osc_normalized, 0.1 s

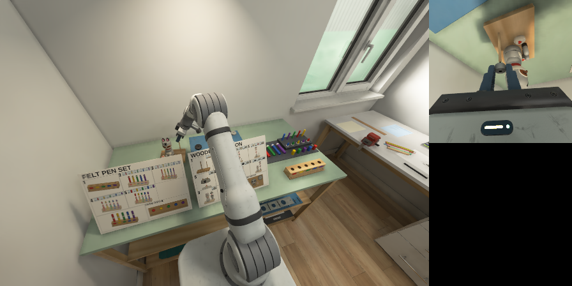R 744 131 142, 21 43 -88, -90 43 0, 21. Base. Camera 3 124 755, 70 -23 -68, -31 -95 0

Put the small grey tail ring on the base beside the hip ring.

[-0.003, -0.002, -0.015, 0.000, 0.000, 0.000, 0.77, 0.000, 0.000, 0.000]
